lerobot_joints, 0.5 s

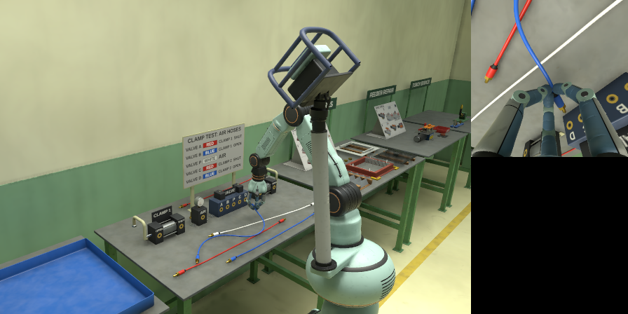R joints 6 25 113 0 31 -16, 441 -56 72, 5 -2 -100, 98 17 4, 1, tips 0 -4 147, 10 9 146, -7 2 144. Torso joints 254. Base. Camera -696 1291 932, 65 -68 -32, -72 -70 3
{"j1.pos": 6.3, "j2.pos": 24.6, "j3.pos": 112.7, "j4.pos": -0.2, "j5.pos": 30.9, "j6.pos": -15.8, "grip.pos": 1, "thumb_x.pos": 0.0, "thumb_y.pos": -4.1, "thumb_z.pos": 146.9, "index_x.pos": 10.4, "index_y.pos": 8.6, "index_z.pos": 146.1, "middle_x.pos": -7.2, "middle_y.pos": 2.2, "middle_z.pos": 143.6, "t1.pos": 254.1, "forward.pos": 0.0, "left.pos": 0.0, "turn_left.pos": 0.0}

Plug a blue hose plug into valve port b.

{"j1.pos": -0.2, "j2.pos": 31.4, "j3.pos": 102.5, "j4.pos": -0.3, "j5.pos": 33.5, "j6.pos": -28.9, "grip.pos": 3, "thumb_x.pos": 0.0, "thumb_y.pos": 11.7, "thumb_z.pos": 136.9, "index_x.pos": -8.6, "index_y.pos": -4.3, "index_z.pos": 134.2, "middle_x.pos": 6.7, "middle_y.pos": -3.8, "middle_z.pos": 134.7, "t1.pos": 254.1, "forward.pos": 0.0, "left.pos": 0.0, "turn_left.pos": 0.0}
